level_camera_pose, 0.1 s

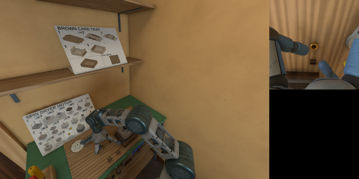R -232 676 392, 0 100 0, -1 0 100, 35, tips 0 -27 128, 124 0 138, 0 27 127, -124 0 138. Base. Camera 727, 0 50 87, 100 0 0
R442669348500600500499500600035t500500500i500500500m500500500r500500500 B500500500

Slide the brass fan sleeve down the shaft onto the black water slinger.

R442673348500600500499500600025t500505500m500495500
